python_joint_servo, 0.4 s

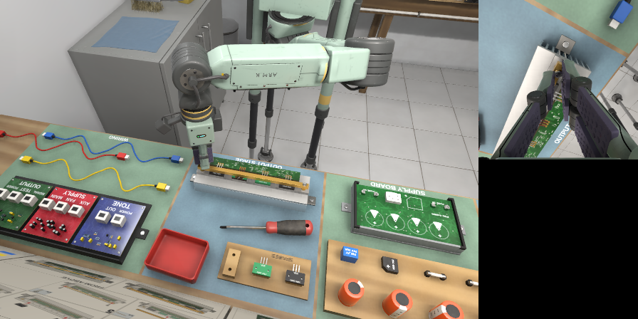R joints -47 112 79 103 66 95 -2, 691 -71 76, 0 0 -100, -83 -55 0, 8. Torso joints 538. Camera 1102 182 622, -61 -24 -75, -36 93 -1
arm.servo_j([-0.818, 1.950, 1.382, 1.790, 1.160, 1.658, -0.042])
arm.gripper.move(0.008)
torso.move(0.538)

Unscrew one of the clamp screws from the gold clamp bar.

arm.servo_j([-0.810, 1.960, 1.383, 1.794, 1.152, 1.656, -1.050])
arm.gripper.move(0.000)
